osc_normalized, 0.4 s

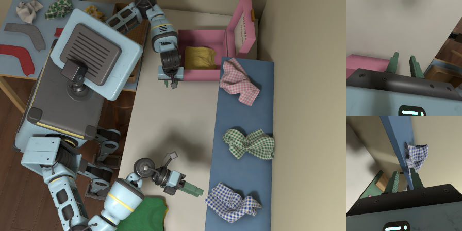R 609 -310 1125, 93 -21 -31, 30 -7 95, 32. L 441 221 945, 1 1 -100, -100 -8 -1, 31. Base. Camera 578 -639 2399, -7 43 -90, 99 13 -1

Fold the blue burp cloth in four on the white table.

[0.038, 0.062, -0.011, 0.000, -0.003, -0.293, 0.41, 0.000, 0.000, 0.000, 0.000, 0.000, 0.000, 0.45, 0.000, 0.000, 0.000]
